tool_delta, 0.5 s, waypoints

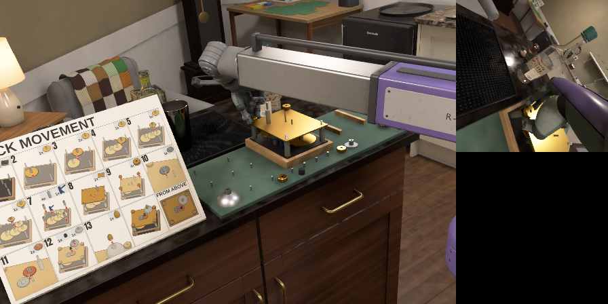R 7 497 1186, 19 98 -9, 44 0 90, 22, tips 15 29 122, 23 66 123, 6 65 122, -8 30 71, -17 30 61. Base. Camera 599, -5 45 89, 99 12 0

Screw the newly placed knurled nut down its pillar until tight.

R500500500498500488507t500497500i500504500m500503500r500501503l500501505 B500500500
